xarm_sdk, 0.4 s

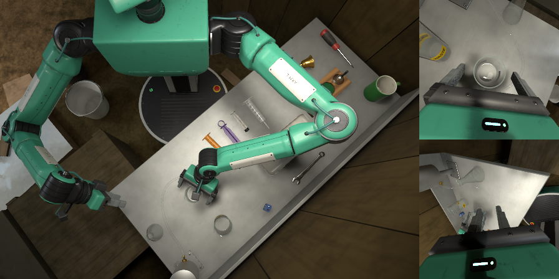R 581 -147 153, 21 56 -80, -46 -67 -58, 32. L 559 98 63, 44 -29 -85, -54 -84 0, 110. Camera 555 158 1091, -18 0 -98, 2 100 0
right.set_servo_cartesian([580.7, -146.6, 153.4, -144.0, 6.7, -29.8])
right.set_gripper_position(246)
left.set_servo_cartesian([559.4, 97.6, 62.6, 179.7, -31.7, -32.3])
left.set_gripper_position(850)

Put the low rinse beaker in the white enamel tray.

right.set_servo_cartesian([580.5, -146.5, 153.5, -144.0, 6.7, -29.8])
left.set_servo_cartesian([569.6, 90.8, 41.7, 179.7, -31.9, -32.3])
